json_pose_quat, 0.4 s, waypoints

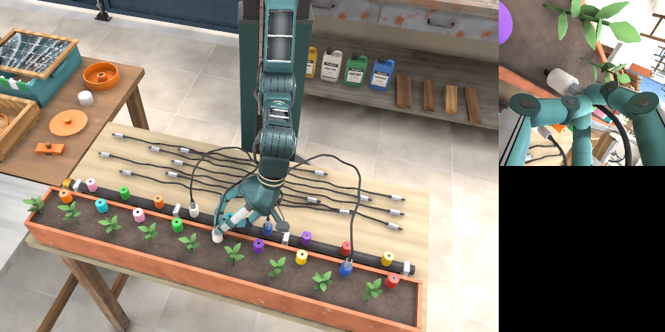R 611 -140 155, 31 -71 -63, -4 -67 74, 0, tips 0 2 143, 10 6 151, -10 6 151. Base. Camera 1106 -78 982, -63 0 -78, 0 100 0
{"arm": {"position": [0.611, -0.140, 0.155], "rotation": [0.404, 0.901, 0.046, 0.152], "gripper": 0.000, "thumb": [0.000, 0.002, 0.143], "index": [0.010, 0.006, 0.151], "middle": [-0.010, 0.006, 0.151]}, "base": [0.000, 0.000, 0.000]}

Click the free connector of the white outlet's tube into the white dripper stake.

{"arm": {"position": [0.591, -0.092, 0.184], "rotation": [0.415, 0.892, 0.065, 0.170], "gripper": 0.031, "thumb": [0.000, -0.023, 0.153], "index": [0.021, 0.012, 0.153], "middle": [-0.021, 0.012, 0.153]}}
